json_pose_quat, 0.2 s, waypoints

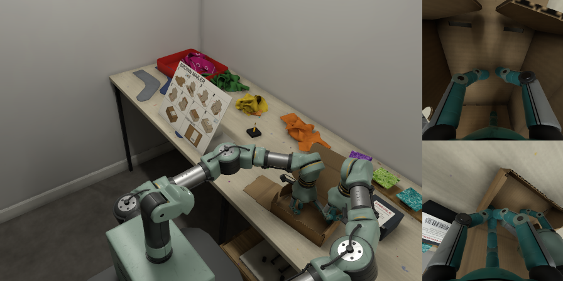R 617 -147 101, 7 8 -99, -16 98 7, 0, tips 0 -8 146, 6 4 145, -7 3 145. L 614 -28 17, 6 -3 -100, 73 69 2, 75, tips 0 14 146, 8 -11 145, -96 -52 129. Base. Camera -149 -433 984, 48 61 -63, 80 -60 3
{"right": {"position": [0.617, -0.147, 0.101], "rotation": [0.037, -0.081, 0.995, 0.037], "gripper": 0.000, "thumb": [0.000, -0.008, 0.146], "index": [0.006, 0.004, 0.145], "middle": [-0.007, 0.003, 0.145]}, "left": {"position": [0.614, -0.028, 0.017], "rotation": [0.036, 0.396, 0.918, -0.003], "gripper": 0.075, "thumb": [0.000, 0.014, 0.146], "index": [0.008, -0.011, 0.145], "middle": [-0.096, -0.052, 0.129]}, "base": [0.000, 0.000, 0.000]}

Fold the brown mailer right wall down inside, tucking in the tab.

{"right": {"position": [0.621, -0.169, 0.088], "rotation": [0.049, -0.076, 0.993, 0.072], "thumb": [0.000, -0.003, 0.144], "index": [0.002, 0.001, 0.143], "middle": [-0.003, 0.001, 0.143]}, "left": {"position": [0.614, -0.030, 0.010], "rotation": [0.035, 0.396, 0.918, -0.004], "gripper": 0.084, "thumb": [0.000, 0.017, 0.147], "index": [0.011, -0.021, 0.149], "middle": [-0.096, -0.053, 0.129]}}
